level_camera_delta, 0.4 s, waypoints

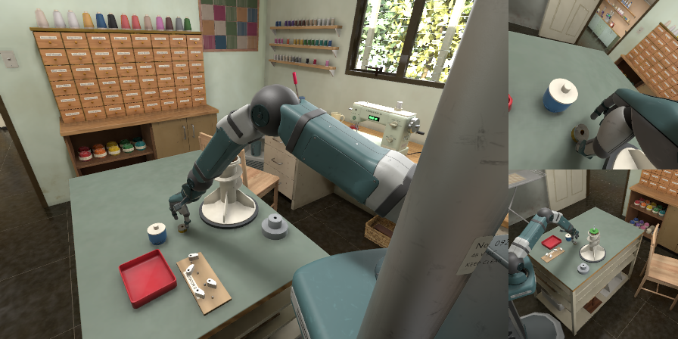R -248 585 721, 0 100 0, -76 0 65, 30, tips 15 15 125, 15 78 126, 6 44 74. Base. Camera 635, 1 46 89, 100 -2 0

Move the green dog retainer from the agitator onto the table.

R558357548499513500500t500500500i500500500m500500500 B500500500
